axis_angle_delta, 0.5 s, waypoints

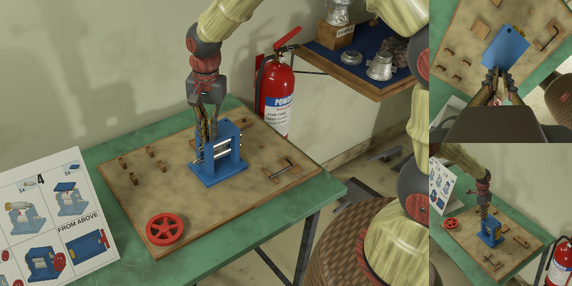R 590 -8 183, 0 -1 -100, -86 -50 0, 10. Base. Camera -43 548 880, 56 -51 -65, -69 -73 -2

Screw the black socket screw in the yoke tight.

position: 0.0 0.1 0.1; rotation: 0.00 -0.01 -1.00 68.7; gripper: 0.0
base: 0.0 0.0 0.0
